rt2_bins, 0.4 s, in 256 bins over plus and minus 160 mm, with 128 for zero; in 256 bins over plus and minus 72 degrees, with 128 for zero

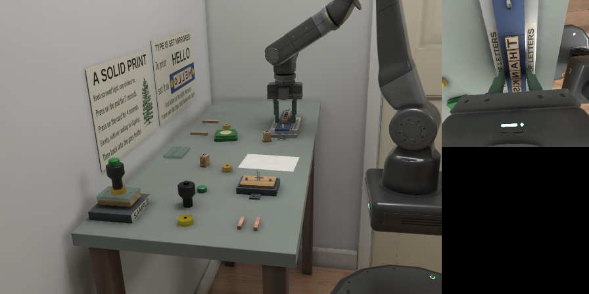R 428 -179 33, 0 0 -100, -100 1 0, 44. Base. Camera 289 1219 441, 24 -91 -33, -97 -23 -6

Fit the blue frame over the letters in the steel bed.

0 128 128 128 128 128 128 123 128 128 128
